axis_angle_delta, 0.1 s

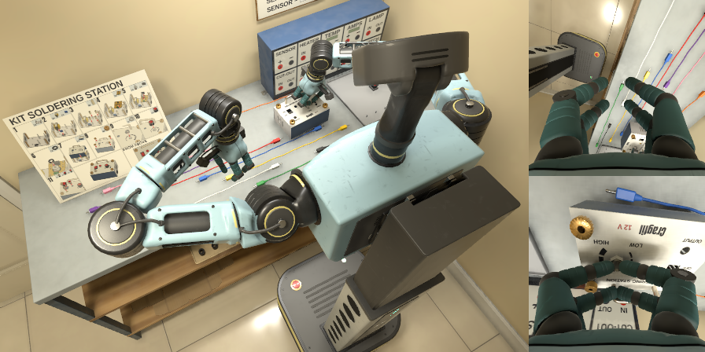R 543 -126 74, 20 6 -98, -20 98 2, 4, tips 19 -10 109, 19 10 109, -19 6 107, -19 -6 107. L 295 240 221, 0 0 -100, 94 34 0, 21, tips 18 18 131, 19 -19 131, -19 -19 131, -19 19 131. Base. Camera -211 353 963, 51 -20 -84, -43 -90 -5

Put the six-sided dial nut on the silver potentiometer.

right position: -0.1 -0.8 0.1; rotation: -0.02 -0.31 -0.95 27.9; gripper: 0.0; thumb: 0.0 0.8 -0.6; index: 0.0 -1.2 -1.0; middle: 0.0 -0.8 -0.7; ring: 0.0 0.8 -0.6
left position: 0.0 0.0 0.0; index: 0.0 0.0 0.0; middle: 0.0 0.1 0.0; ring: 0.0 0.0 0.0
base: 0.0 0.0 0.0
